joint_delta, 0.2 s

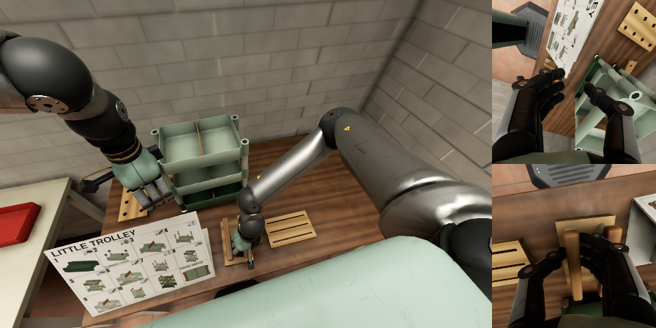R joints 76 20 -126 114 -51 -29 93, 315 -72 73, 1 8 -100, 10 99 8, 16, tips 0 -19 144, 23 15 146, 0 15 146, -23 15 146. L joints 127 32 -113 127 -69 23 24, 414 126 419, 0 0 -100, 94 34 0, 30, tips 0 25 145, 23 -23 146, 0 -23 146, -23 -23 147. Torso joints 811. Base. Camera 127 -21 830, 59 -17 -79, -28 -96 0

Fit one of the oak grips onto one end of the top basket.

R520509512530477506523484t500540473i500478489m500477489r500477489 L500500500501500500501501t500500500i500500500m500500500r500500500 B500500500
